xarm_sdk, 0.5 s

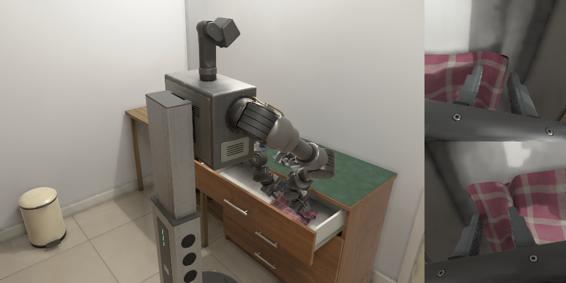R 550 -84 660, 59 3 -81, -81 -4 -59, 37. L 538 101 661, 61 4 -79, 79 5 61, 36. Base. Camera -562 -1012 1670, 48 77 -41, 85 -53 -2
right.set_servo_cartesian([550.0, -83.9, 659.7, -143.9, 0.0, -87.0])
right.set_gripper_position(284)
left.set_servo_cartesian([538.0, 100.8, 660.5, 142.2, 0.1, 93.6])
left.set_gripper_position(281)
base.move(0.0, 0.0, 0.0)

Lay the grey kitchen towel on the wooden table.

right.set_servo_cartesian([507.5, -96.0, 719.3, -159.0, 0.1, -83.6])
left.set_servo_cartesian([487.4, 102.4, 720.0, 158.8, 0.2, 96.7])
